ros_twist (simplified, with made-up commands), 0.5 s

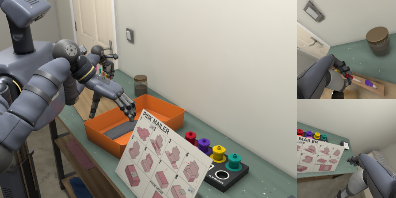R 459 -200 1321, 0 0 -100, 97 26 0, 96, tips 15 -12 123, 21 106 124, 4 106 125, -13 107 122, -28 104 102. L 64 738 1024, 0 0 -100, -5 -100 0, 5, tips 15 -36 124, 24 -55 125, 6 -56 125, -10 -40 61, -21 -39 55. Base. Camera 792 -974 1783, -24 86 -44, 96 26 -2

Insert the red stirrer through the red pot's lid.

right_twist: {linear: {x: 0.000, y: 0.000, z: 0.000}, angular: {x: 0.00, y: 0.00, z: 0.00}}
right_gripper: {position: 0.096}
right_thumb: {thumb_x: 0.000, thumb_y: 0.000, thumb_z: 0.000}
right_index: {index_x: 0.000, index_y: 0.000, index_z: 0.000}
right_middle: {middle_x: 0.000, middle_y: 0.000, middle_z: 0.000}
right_ring: {ring_x: 0.000, ring_y: 0.000, ring_z: 0.000}
right_little: {little_x: 0.000, little_y: 0.000, little_z: 0.000}
left_twist: {linear: {x: 0.090, y: -0.017, z: 0.161}, angular: {x: 0.01, y: 0.01, z: -0.23}}
left_gripper: {position: 0.000}
left_thumb: {thumb_x: 0.000, thumb_y: -0.003, thumb_z: -0.001}
left_index: {index_x: 0.000, index_y: 0.000, index_z: 0.000}
left_middle: {middle_x: 0.000, middle_y: 0.000, middle_z: 0.000}
left_ring: {ring_x: 0.000, ring_y: -0.002, ring_z: -0.004}
left_little: {little_x: -0.002, little_y: -0.001, little_z: -0.005}
cmd_vel: {linear: {x: 0.000, y: 0.000}, angular: {z: 0.000}}
